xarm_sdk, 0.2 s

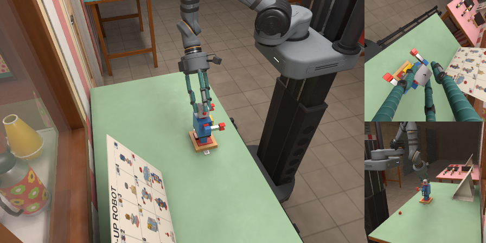R 430 112 200, 1 64 -77, 1 77 64, 46. Base. Camera 696 818 881, -18 -69 -71, -96 27 -3
arm.set_servo_cartesian([430.4, 111.7, 200.4, 140.1, 0.0, 179.0])
arm.set_gripper_position(303)
base.move(0.0, 0.0, 0.0)

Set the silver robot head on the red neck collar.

arm.set_servo_cartesian([430.4, 113.2, 194.9, 140.1, -0.1, 179.0])
arm.set_gripper_position(48)
